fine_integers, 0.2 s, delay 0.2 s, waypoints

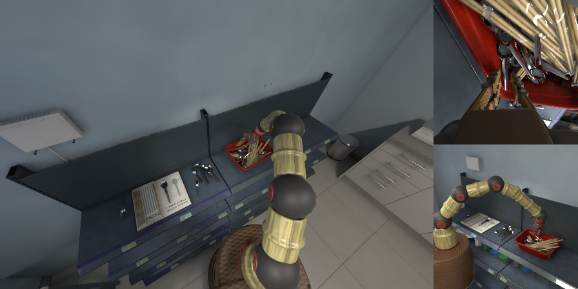R 736 -146 106, 22 43 -88, -95 -13 -30, 25. Base. Camera 60 172 957, 65 -13 -75, -20 -98 0
73565,-14579,10573,-20478,16775,1427,2531,0,0,0

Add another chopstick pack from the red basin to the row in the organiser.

74048,-14311,8791,-20487,16770,1385,2531,32,-105,0
